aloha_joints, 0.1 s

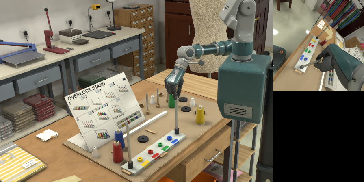R joints 68 76 -68 130 102 -60 -26, 379 -147 244, 1 0 -100, 26 97 1, 2, tips 14 33 125, 17 55 126, 7 44 69, -10 41 62, -22 40 56. Torso joints 768. Base. Camera -174 1250 941, 44 -80 -40, -89 -46 -6
[1.186, 1.332, -1.179, 2.270, 1.779, -1.043, -0.459, 0.02, 0.014, 0.033, 0.125, 0.017, 0.055, 0.126, 0.007, 0.044, 0.069, -0.010, 0.041, 0.062, -0.022, 0.040, 0.056, 0.768, 0.000, 0.000, 0.000]

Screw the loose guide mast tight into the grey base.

[1.186, 1.332, -1.179, 2.271, 1.778, -1.043, -0.458, 0.07, 0.018, 0.030, 0.125, 0.015, 0.059, 0.126, 0.007, 0.044, 0.068, -0.010, 0.041, 0.061, -0.021, 0.040, 0.056, 0.768, 0.000, 0.000, 0.000]
